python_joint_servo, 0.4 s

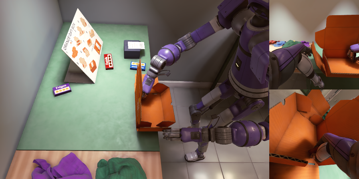R joints 53 19 -48 86 36 -55 -24, 532 -10 820, 24 -11 -97, 47 88 2, 0, tips 15 40 123, 19 52 125, 4 49 122, -12 47 120. L joints -4 26 16 115 64 -35 1, 421 267 884, 41 -54 -74, -91 -22 -34, 96, tips 15 12 123, 21 -110 122, 4 -106 125, -13 -106 122. Torso joints 478. Base. Camera 729 719 1773, -13 -63 -77, -99 12 6
right.servo_j([0.920, 0.327, -0.837, 1.492, 0.634, -0.962, -0.422])
right.gripper.move(0.000)
right.move_thumb(0.015, 0.040, 0.123)
right.move_index(0.019, 0.052, 0.125)
right.move_middle(0.004, 0.049, 0.122)
right.move_ring(-0.012, 0.047, 0.120)
left.servo_j([-0.071, 0.454, 0.271, 2.011, 1.122, -0.603, 0.025])
left.gripper.move(0.096)
left.move_thumb(0.015, 0.012, 0.123)
left.move_index(0.021, -0.110, 0.122)
left.move_middle(0.004, -0.106, 0.125)
left.move_ring(-0.013, -0.106, 0.122)
torso.move(0.478)
base.move(0.000, 0.000, 0.000)

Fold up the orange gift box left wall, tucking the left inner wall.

right.servo_j([0.913, 0.321, -0.843, 1.432, 0.671, -0.936, -0.453])
right.move_thumb(0.020, 0.074, 0.104)
right.move_index(0.020, 0.031, 0.115)
right.move_middle(0.005, 0.040, 0.119)
left.servo_j([-0.062, 0.208, 0.189, 2.129, 0.558, -0.580, 0.293])
left.gripper.move(0.087)
left.move_thumb(0.015, 0.013, 0.123)
left.move_index(0.022, -0.093, 0.127)
left.move_ring(-0.012, -0.106, 0.122)
base.move(0.000, 0.000, 0.001)
